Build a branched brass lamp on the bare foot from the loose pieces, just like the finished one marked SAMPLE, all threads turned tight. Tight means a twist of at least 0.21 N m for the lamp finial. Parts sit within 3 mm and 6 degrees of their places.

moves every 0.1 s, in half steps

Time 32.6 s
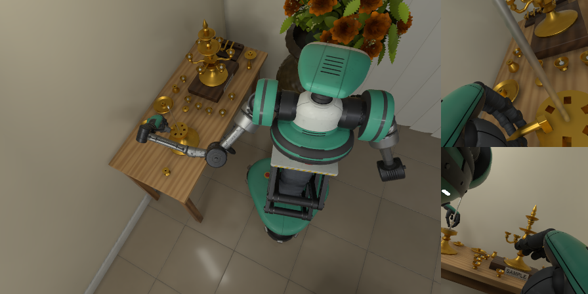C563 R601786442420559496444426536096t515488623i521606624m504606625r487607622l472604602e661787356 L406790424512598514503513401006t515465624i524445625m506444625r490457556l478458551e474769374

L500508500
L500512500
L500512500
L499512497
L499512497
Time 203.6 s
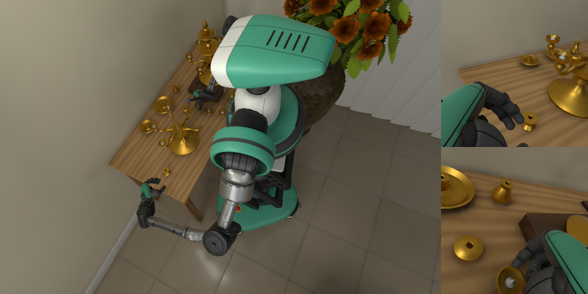C563 R442818478484599494463499593025t515518625i515574626m506544574r490540566l479539560e501713501 L407791350541574553575505434024t514473624i524434625m507434625r490460566l478460560e481737282

Rt501507499i501493499m500500497r500500497
R500494500m500500497l501500497
R500482500t501507499i501494499m500500497r500500497
R496470499t500507499i500493499m500500497r500500497l501501498
R486464498499502496500m500500497l500500498
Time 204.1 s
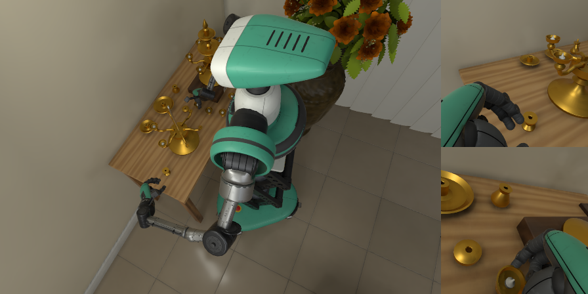C563 R441815478484599494463499593023t515520624i515573625m507544569r491540562l479540556e502711502 L407791350541574553575505434024t514473624i524434625m507434625r490460566l478460560e481737282

R474456496500502494500m500500497r500500497l500500498
R462444495500502492500
R451436489500502492500i501493499m500500497r499501498l500501498e475472499
R438428485500500494500e466470494
R434424477499496497500e468470494
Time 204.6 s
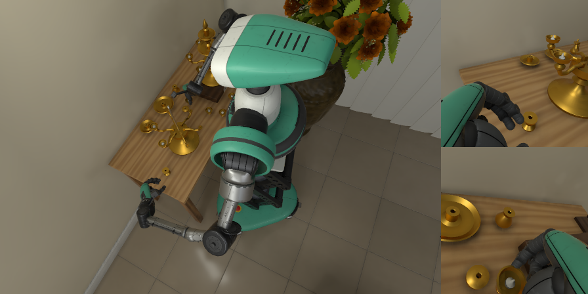C563 R431801476489599494464502593023t515520624i515572625m507544565r490541559l479540553e497705502 L407791350541574553575505434024t514473624i524434625m507434625r490460566l478460560e481736282

R439420468496492501500m500501499r500501499l500501499e476472497
R449420455495490503500e476474495
R459422443497488503500
R469428438499486504500
R477436440501486504500
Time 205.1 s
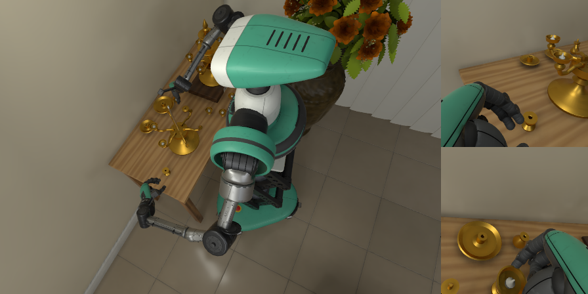C563 R419780462488599491455503589023t515520624i515572625m507545564r490541558l478541553e491699500 L407791350541574553575505434024t514473624i524434625m507434625r490460566l478460560e481736282

R481450446503486505500
R485470454503486505500
R491488468503488505500
R496496484
R499500496
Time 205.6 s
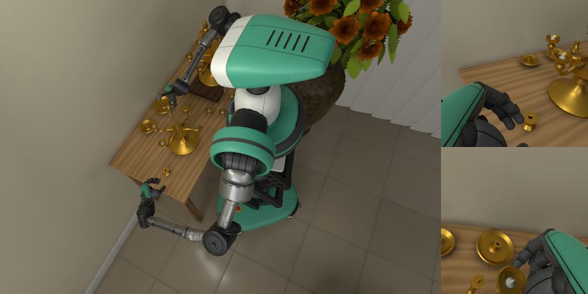C563 R416775454485599491447500585023t515520624i515572625m507545564r490541558l478541553e487699498 L407791350541574553575505434024t514473624i524434625m507434625r490460566l478460560e481736282

hold
hold
R481502488e479498485
R462506476e463502472
R456510474501500498500e459506469
R468514482e470510474
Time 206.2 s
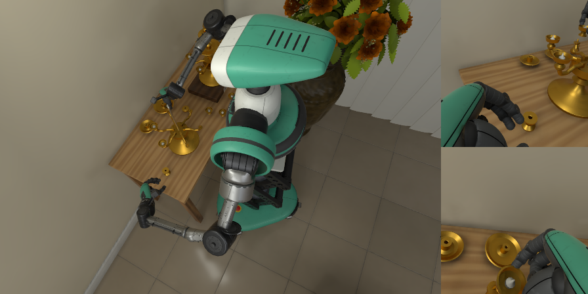C563 R410776450486599491447500585023t515520624i515572625m507545564r490541558l478541553e482699494 L407791350541574553575505434024t514473624i524434625m507434625r490460566l478460560e481736282

R484516491
R496514499
R502516501
R502516501
R501516498
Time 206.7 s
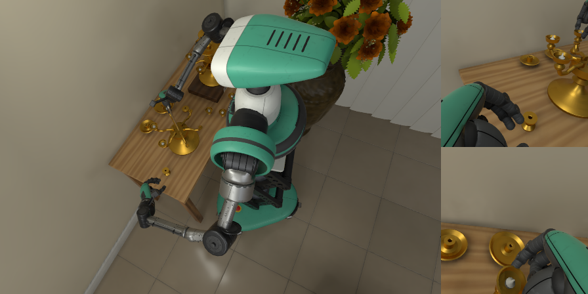C563 R408781449487599492447500585023t515520624i515572625m507545564r490541558l478541553e480701491 L407791350541574553575505434024t514473624i524434625m507434625r490460566l478460560e481736282

R500514500
hold
hold
hold
R500500500
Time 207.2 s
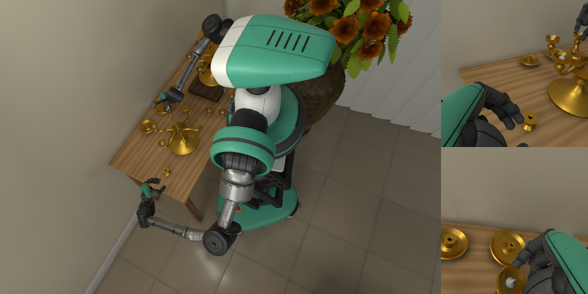C563 R408782449486599492447500585023t515520624i515572625m507545564r490541558l478541553e479702491 L407791350541574553575505434024t514473624i524434625m507434625r490460566l478460560e481736282

Rt500505499i501495499r500501500
R500502500t500502500i500498500
Rt500499500i500501500r500499500
R500500500t500498500i500501500r500499500
R500498500t500498500i500502500
R500496500t500497500i500502500
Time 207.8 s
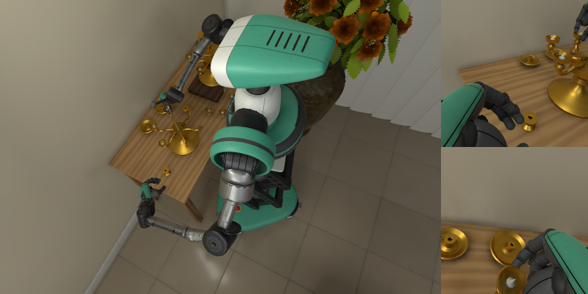C563 R408782449486599492447500585026t515518624i515574625m507545564r490541558l478541553e479702491 L407791350541574553575505434024t514473624i524434625m507434625r490460566l478460560e481737282

R502494501t500494500i500506500m500500502r500500501l500499501
R504486501t500491500i500510500m500499505r500500503l501498503
R503476503m500499507r500499503l500499502
R503468503m500499507l500500502
R507468504r500500502l500500502
